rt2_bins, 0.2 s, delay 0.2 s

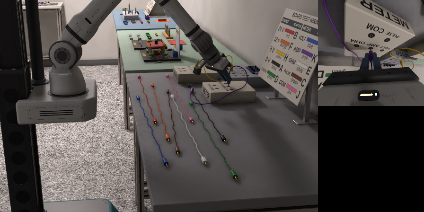R 716 -14 85, 57 31 -76, -48 88 -1, 11. Base. Camera 218 -1826 590, 11 94 -32, 99 -12 -1

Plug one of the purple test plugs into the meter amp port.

0 128 128 121 128 128 128 254 128 128 128
